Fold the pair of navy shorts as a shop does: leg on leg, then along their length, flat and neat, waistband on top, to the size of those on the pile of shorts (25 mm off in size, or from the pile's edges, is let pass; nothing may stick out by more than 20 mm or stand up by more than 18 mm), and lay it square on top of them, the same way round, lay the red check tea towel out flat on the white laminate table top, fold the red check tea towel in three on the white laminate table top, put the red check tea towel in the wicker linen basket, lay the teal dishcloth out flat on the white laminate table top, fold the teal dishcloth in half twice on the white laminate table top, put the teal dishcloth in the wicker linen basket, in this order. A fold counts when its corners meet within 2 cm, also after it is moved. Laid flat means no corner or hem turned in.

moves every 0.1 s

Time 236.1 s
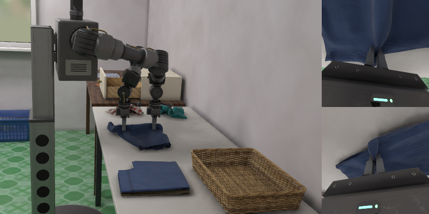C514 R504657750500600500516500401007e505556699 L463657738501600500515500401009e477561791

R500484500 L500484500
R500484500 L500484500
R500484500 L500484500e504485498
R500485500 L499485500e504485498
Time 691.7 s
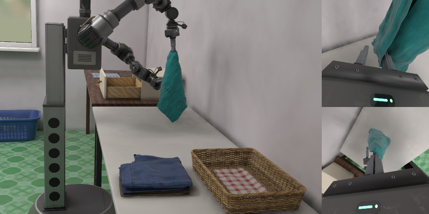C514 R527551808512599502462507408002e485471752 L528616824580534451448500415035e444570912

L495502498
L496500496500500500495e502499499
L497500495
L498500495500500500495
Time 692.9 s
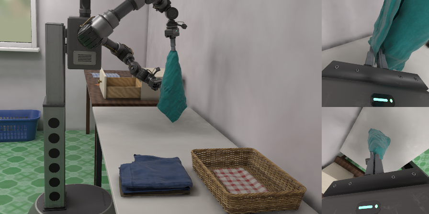C514 R527551808512599502462507408002e485471752 L526616821580535451448500415010e445571911

hold
L500500500500500500497
hold
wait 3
L500500499500500500504
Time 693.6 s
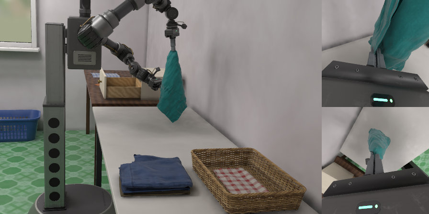C514 R527551808512599502462507408002e485471752 L526616821580535451448500415002e445571911

hold
hold
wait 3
R500500498500498500500 L499499502500501501500
R501501497500495500500 L498499504501502501500
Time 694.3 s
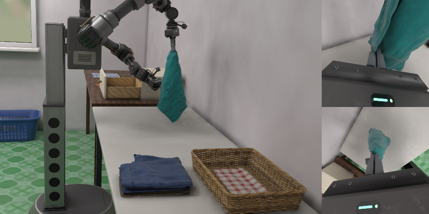C514 R527551808512599502463507407002e485471751 L526616822580535451447500415002e445571911

R502501496499493500500 L497499504502504502500
R501502495499492499500 L497499504502505503500
R501502495499491499500 L497498505502505503500
R502502494499490500500 L497498506503505503500
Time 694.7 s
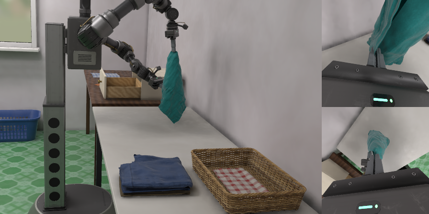C514 R527552806512599503474506404002e485471749 L525616824575539447442500418002e444566914

R502502493499489500500 L497498506503505503500
R502503493499489500500 L497498506503506503500
R502503492498488500500 L497497506503506504500
R503503492498487499500 L497497506503507504500
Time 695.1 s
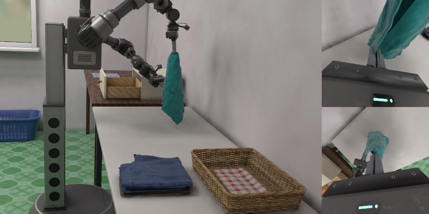C514 R528553803512599502491504401002e485470747 L524615826569545443436501423002e445560917

R503504492499486499500 L497496506503507504500
R502504490499486500500 L497495505503507505500
R503504490498486500500 L497494503504507505500
R503504489498485500500e503501492 L497494502505507505500
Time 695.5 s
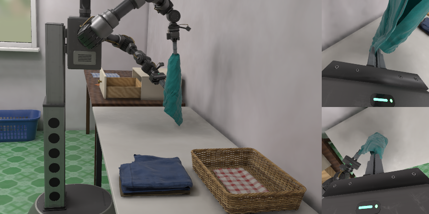C514 R529555800512599503509502400002e486469744 L523613828561551439429500430002e446553918

R503504489498484499500e505502490 L498493502506507504500
R503504489498484499500e506503490 L500492502506507504500
R504505488498484500500e507503490 L500491501507507504500
R504505488498484500500e506502490 L500491501507506504500
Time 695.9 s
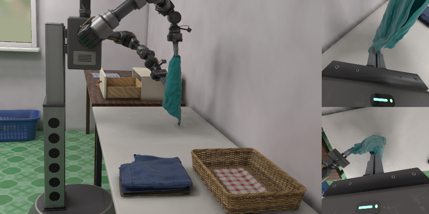C514 R531557794512599503535498406002e488471740 L522610829550560438421502438002e449545917

R504505487498484500500e505502488 L502489502507506505500
R503505486498483499500e506504487 L502488502507507505500
R504505486498483499500e505503487 L502486502508507504500
R504504485498483500500e506503487 L502486502508507504500
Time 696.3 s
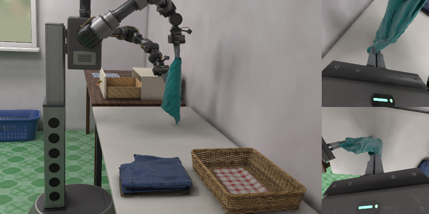C514 R533559789512599503557495418002e491472735 L523605830540570441416503446002e454535915

R504505484498483500500e507504486 L503485502507507505500
R504505484498483499500e505503486 L502486502507507505500
R504505484498483499500e505504486 L502486502508507504500
R504505485498483500500e506506486 L502486502508506504500
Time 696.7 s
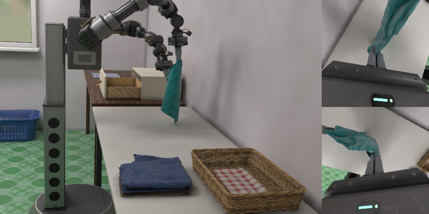C514 R534561783512599503573493432002e493473728 L524600831531577444411503454002e458525910

R505506485498483500500e506505487 L502485501508506504500
R505506485498483500500e506505488 L501486501508505504500
R504506486498484499500e506507487 L502486501509504503500
R504507487498484499500 L502486500509503502500
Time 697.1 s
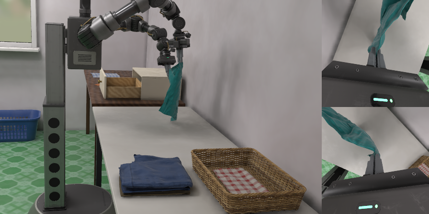C514 R536564776512599503589491456002e496476723 L524593832522586453407503462002e463516903

R504506487498485500500 L502486499509503501500
R504506488498485500500e504505490 L501486499509503501500
R504507488498485500500e507509489 L502487498509503501500
R504508488498485500500e506508489 L503487497509503501500
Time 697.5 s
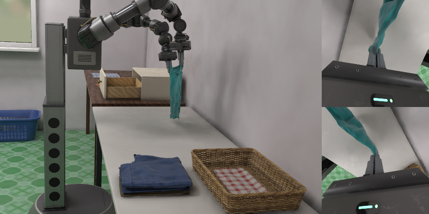C514 R538567771512599503597489477002e497478718 L525587832519591464406506467002e466507896

R505508489498486500500e505508491 L503488497509503502500
R504507489498487500500e506510490 L502488497508502502500
R503507491499488500500e505508491 L502487496508502501500
R504506491499489500500 L502488497507502501500
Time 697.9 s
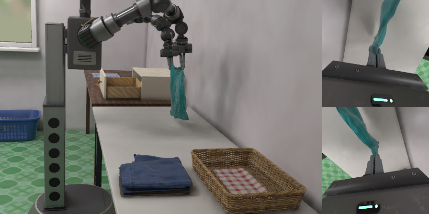C514 R540570766511599503599489497002e500482714 L526582830516596475405508471002e469500886

R504506492499489500500 L501489497507502501500
R503506493499489500500e503506495 L501490497506502501500
R503506494499490500500e504508494 L502491497506502500500
R503506493499492500500e504508495 L501492497505502501500
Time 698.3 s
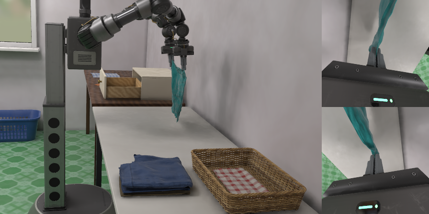C514 R541573763511599503599489513002e501484712 L527578829514598484404510475002e470495879

R502505494499493500500e503505496 L501492497505501501500
R502504496499494500500 L501493498504501500500
R501502498499496500500 L501496498502501500500
hold
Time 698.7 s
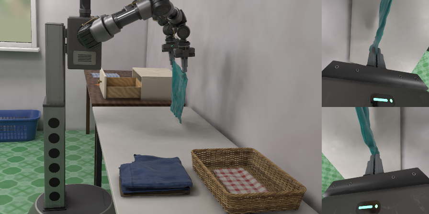C514 R542575761510599502597490521002e502486711 L528575828513598489403510477002e471492874

hold
hold
hold
L499499500
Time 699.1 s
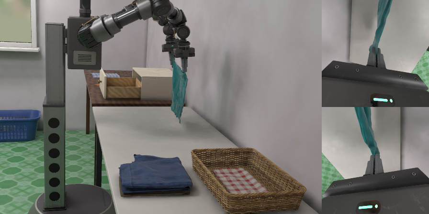C514 R542575761510599502597490521002e501486711 L528575828513598489403510477002e471492874

hold
hold
hold
hold
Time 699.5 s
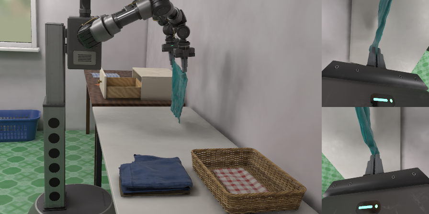C514 R542575761510599502597490521002e501486711 L527575828513598489403510477002e471492874

L500500500
hold
hold
hold
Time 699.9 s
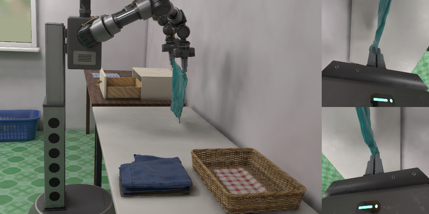C514 R542575761510599502597490521002e501486711 L528575828513598489403510477002e471492874

hold
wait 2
R506499500500500499500 L506500502501500499500
R513498501501500498500 L511500504501500498500
R516499503501500497500 L515502505501500498500
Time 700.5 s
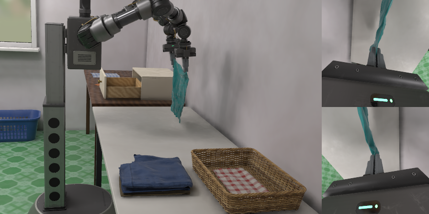C514 R545574761511599503597488521002e502486711 L530575829514598490403512477002e471492873

R517499503501500497500 L516503505501499498500
R518499503500500497500 L516503505501499497500
R518499503500500497500e504508506 L516503506501500497500
R518499504501500496500e505510504 L517505505501500497500
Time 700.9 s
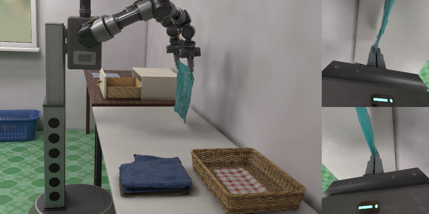C514 R553574762516599503596484521002e503488714 L537576831518598491404515476002e473494870

R518500504501500496500e504509504 L517506505502500497500
R519503504501499497500 L518508505502500497500
R520508504501500497500 L519509505501500497500
R520514505500500497500 L520513504501499497500
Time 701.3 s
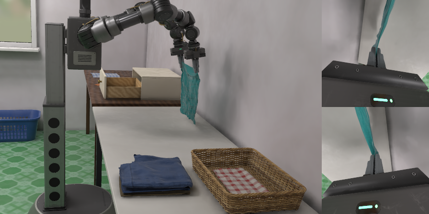C514 R561576764520598505596480521002e505492717 L545580833521597493405519477002e475498866

R519518505500500497500 L519516505502499497500
R513520503501500497500 L515517504502500497500
R506520501501500497500 L510518503501500497500
R497520499 L502518500501500497500
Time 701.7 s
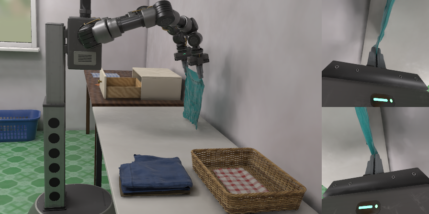C514 R566583765523597505595476521002e507498720 L551586834525597495406523477002e478504863

R491520498501500498500 L495518498
R485520497501500498500 L489519497500500498500
R482520496500500498500 L484520497500499498500
R479522495500500498500 L480520496
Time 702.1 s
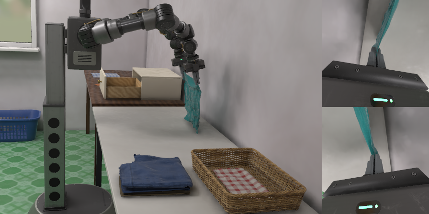C514 R562592764526596506594473520002e509502715 L548595834528596496406526476002e478507867

R477522495 L478521495501500499500
R477521494501500499500 L478521494501500498500e499505509
R478521494501500499500e503513486 L479521495500500498500e498504509
R479521495e504519487 L480520496500500499500e499507508
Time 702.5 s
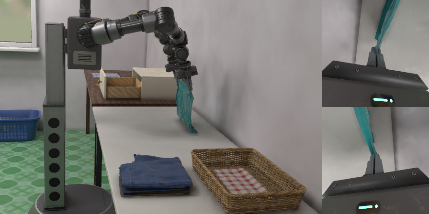C514 R552602762529596506593471520002e510506708 L538604831531595497407529476002e478510872

R480521496500500499500 L480521495500500499500
R480521495500499498500 L480520495
R479521495 L479520496500500498500
R477520495500500499500 L479519496
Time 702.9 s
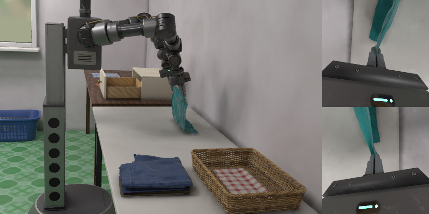C514 R543611760530595507593469521002e511513704 L530613830533595497408531476002e478514875

R479519495500500499500 L480518495501500499500
R487512497500500499500 L488511497
hold
hold
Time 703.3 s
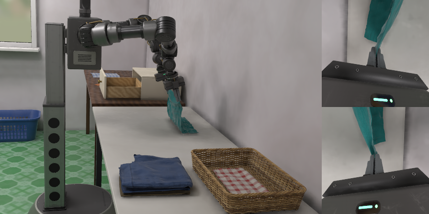C514 R537617759531595507592468520002e511516704 L524618828533594498408532476002e478517875

L500500500
hold
R493505498500500499500 L493505498500500499500
R484514496 L485513496
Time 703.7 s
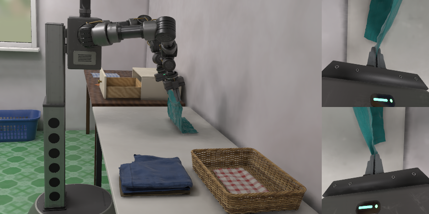C514 R537617759532595507592468520002e511517704 L524618828534594498408532476002e478518875

R479519495501500498500 L479518495500500498500
R478520495 L478518495
R477520494500500499500 L478518495500500499500
R477519495500500499500e501524496 L479518495501500499500
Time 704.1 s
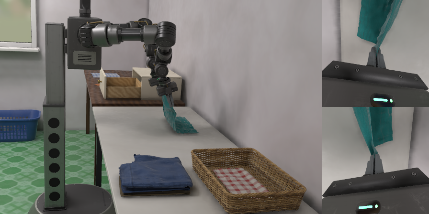C514 R527626757534594507592465520002e512523703 L515627826536593498409534476002e479523875

R478519495 L479519495
R478519494500500499500 L479518495500500499500
R479519495500500498500 L479518495500500499500
R478519496 L479518496e500524501
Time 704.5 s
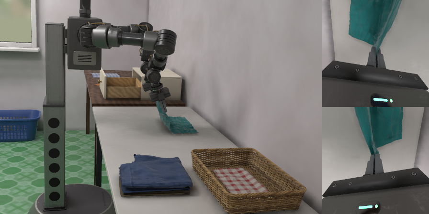C514 R518634754536593508591464520002e512533703 L506635824537593498410536476002e480530873

R479519496 L479518496e499525501
R480519495501500499500e498523499 L480518496500499499500e500521497
R480518495e496529495 L480517495e500519494
R479518494e496529497 L480517494e500517493
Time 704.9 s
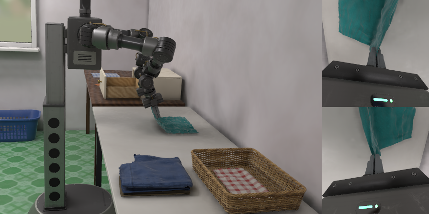C514 R509642753537593508591463520002e511543703 L497642822538593498410536476002e480540872

R481516495500500499500e497523502 L482515495e500516492
R481516496e497519505 L481515496e498521495
R481514496500500499500 L481514497e495526501
R480514496e496521503 L481514496500500499500e495525499
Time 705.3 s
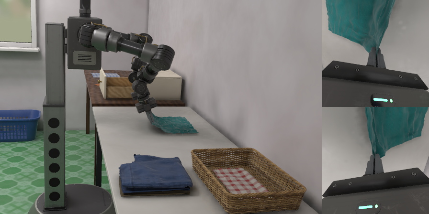C514 R501649751538592508590461520002e510551704 L489649820538593499410536476002e479548871

R481513496e493526499 L482512496
R482512495e493524499 L483510495
R483511495 L483510495
R482510496 L483509496
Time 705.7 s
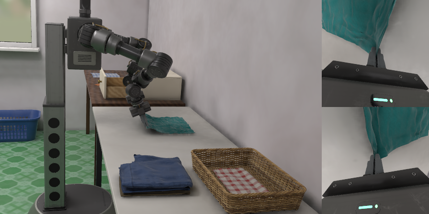C514 R494654749538592508590461520002e507561704 L482653819539592499410537476002e478555868

R482509497 L483508497e497516494
R484508497 L484507497e493521498
R485508496499500501500 L484507496e493521497
R485507496 L485506496
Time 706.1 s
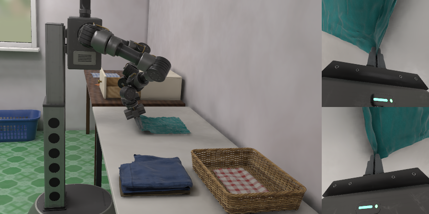C514 R486658748537592508590462520002e506566708 L474657817538592499410537476002e476563866

R486506496 L487505496
R487505497e500507511 L488505497
R491504498e501503509 L492503498
R496502500500500500500e501501506 L496501500
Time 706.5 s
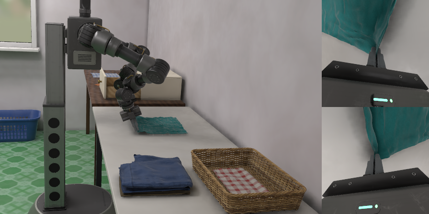C514 R481660746537593508590462520002e505569712 L470659816539592499410537476002e475567863

Re501500502
hold
hold
hold
hold
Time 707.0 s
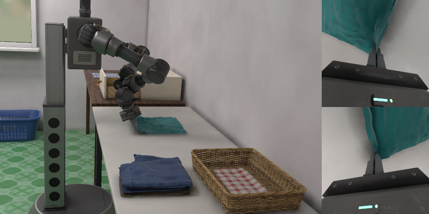C514 R480660747537593508591462520002e505569713 L469659816539592499410537476002e475567863

R498500499499500502500 L499501500500500502500
R496501498499500505500 L499503500501501505500
R495501498499500506500 L498503500501501506500
R495502498499500506510 L498503499501501506510
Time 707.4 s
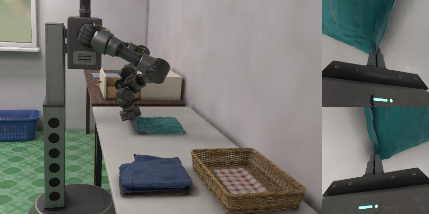C514 R479660746533594507592467520002e505568709 L469660816534594499409533477002e475566864

R494502498499500506506 L497503499500500507506
R494502499499500506510e498501488 L496503499500500507513
R494502499499500506500e498501489 L495503499500500507500
R494502499498500506517e499501493 L493503498501501507513
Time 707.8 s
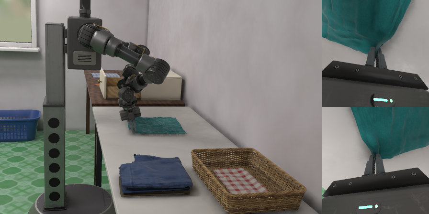C514 R477662745523597505595476521006e505568704 L467661815524597500405523477013e475566866

R494502498498500507500e500498493 L492503498501501507500
R492502498498500507511e501498493 L490503498500500507508
R492501499499500507500e500497494 L490502498500500508500
R491501499499500508505 L490501497500500508505
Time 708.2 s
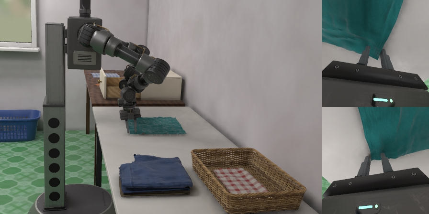C514 R474662745515599503597485521031e505567702 L464662815515599500404515478031e475566865

R492501498498500507500 L489501497500500507500
R492501497498500506500 L487501497500500506500
R491500498499500504500 L486500497500500505500
R491500498500500503500 L485500497500500503500
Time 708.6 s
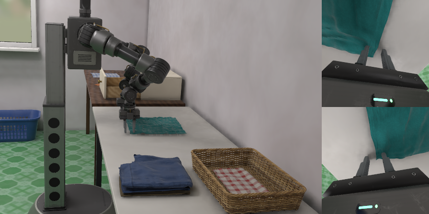C514 R470663744504600501598496521036e505567701 L458663814504600501403504478036e475566865

R491500498500500502500 L486500497500500502500
R492498498499500502504 L488498497500500502504
R494491499499500502500 L492491498500500502500
R497483500500500502506 L495484499499500502506
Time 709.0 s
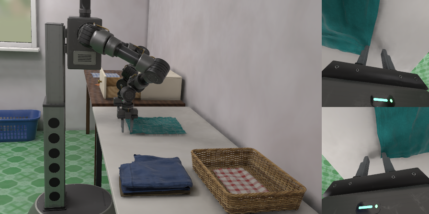C514 R467661743501600500598499522040e505567702 L453661812501600501402501478040e475567863

R502477500 L500477501
R506474501 L505474502
R511473503 L511472502
R515473504 L515473503500500500503
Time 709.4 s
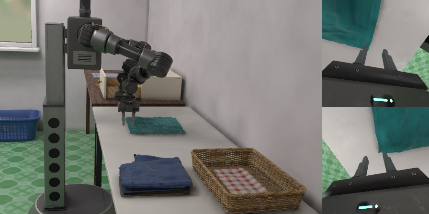C514 R468652743500600501598500522042e508558702 L454652813500600500402500478042e478558864

R518476504 L517477505e506472505
R520479505499500500503 L519479505e506468504
R522483505 L522482505e505468505
R525485506500500500500 L526484505e502474507
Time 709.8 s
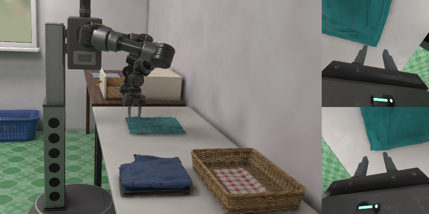C514 R476642745500600500598500522044e510547701 L462642814501600500402500478045e480546866

R528486507 L528486506e500480510
R530488507 L530488507e499483510
R531490507 L531490508
R528492507e501485499 L529492507
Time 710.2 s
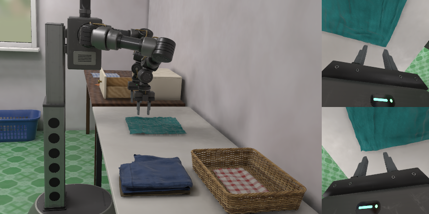C514 R490636748500600500598500522045e511540698 L476636817500600500402500478045e480538871

R518495505e501490500 L518495505
L506498502
R500500499 L500500500
hold
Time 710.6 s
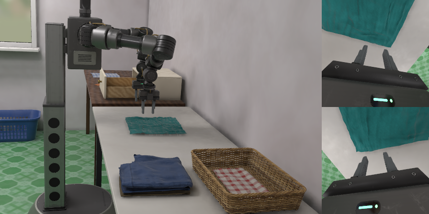C514 R495635749500600500598500522045e511538698 L481635819500600500402500478045e480536872

hold
hold
hold
hold
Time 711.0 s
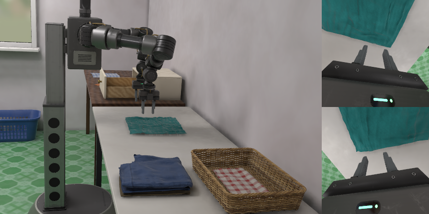C514 R495635749500600500598500522045e511538698 L481635819500600500402500478045e480536872

L499500500
hold
hold
hold
R500502500 L500503500
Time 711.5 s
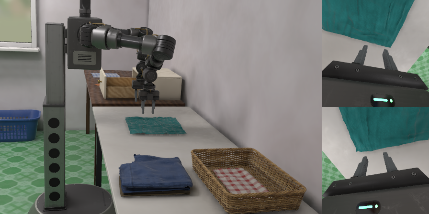C514 R495635749500600500598500522045e511538698 L480635819500600500402500478045e480536872

R500508500e500508500 L500509500e500509499
R500517500e500517500 L500517500e500517499
R500523500e500523501 L500523500e500523499
R500524501e500524500 L501525500e500524499
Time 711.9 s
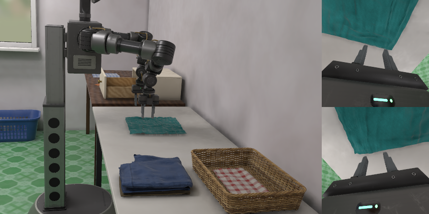C514 R495643749500600500598500522045e511544698 L480643818500600500402500478045e480543872

R500521500e500521500 L500521500e500521500
R500516500e500517500 L500515501e500517500
R500508500e500509500 L500507501e500509501
L500501500
